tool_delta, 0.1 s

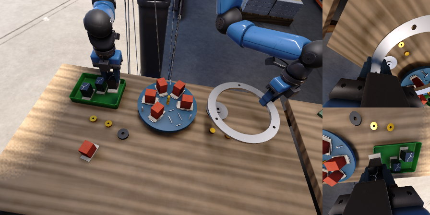R -156 505 462, 1 100 0, -100 1 6, 35. L 457 497 380, 0 100 0, -93 0 -38, 29. Base. Camera 673, 7 83 55, 100 -8 0

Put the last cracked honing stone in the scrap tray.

R489532515499500507489 L500500498498500500489 B500500500
